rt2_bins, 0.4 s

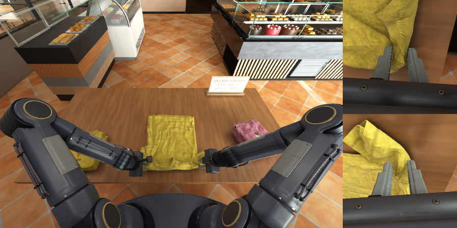R 348 -163 837, 21 39 -90, -98 4 -21, 22. L 332 145 836, 22 -25 -94, -98 -4 -21, 22. Base. Head 0 49. Camera 51 0 1592, 66 0 -75, 0 -100 0

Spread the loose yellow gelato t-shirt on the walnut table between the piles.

0 127 128 133 126 136 130 205 126 128 133 130 136 126 203 128 128 128 128 128
